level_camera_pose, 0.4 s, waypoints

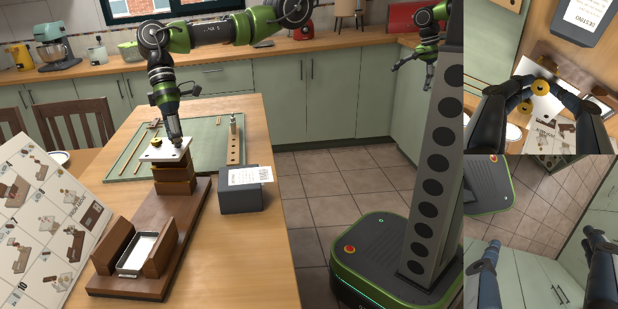R 685 431 1313, -25 91 34, -54 -42 73, 126, tips 0 -75 146, 12 74 147, -12 74 147. L -180 336 744, -2 99 13, 27 13 -95, 21, tips 0 20 145, 12 -17 146, -12 -18 146. Base. Camera 1386, -5 47 88, 99 11 0
R671608578475591534446458573126t500500500i500500500m500500500 L455584436498599513527513405021t500500500i500500500m500500500 B500500500

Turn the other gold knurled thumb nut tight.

L455584436508599509437512423005t500489496i500507498m500507498
